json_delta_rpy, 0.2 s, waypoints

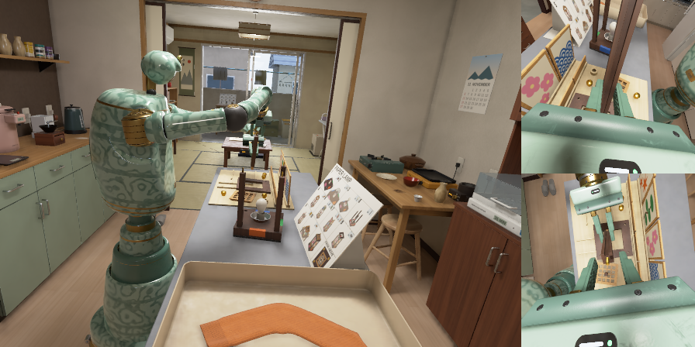R 524 105 1162, 5 50 -87, 100 -9 1, 40. L 530 177 1047, -7 -87 -50, -100 8 -1, 19. Base. Camera 253 -1278 1405, 20 93 -30, 98 -19 7

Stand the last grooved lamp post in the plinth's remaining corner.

{"right": {"position": {"x": 0.8, "y": 12.0, "z": -20.9}, "rotation": {"roll": 0.1, "pitch": 0.6, "yaw": 0.0}}, "left": {"position": {"x": -0.2, "y": 0.9, "z": -0.4}, "rotation": {"roll": 0.2, "pitch": 0.0, "yaw": -0.2}, "grip": 0.09}, "base": {"forward": -0.1, "left": -0.5, "turn_left": 0.0}}
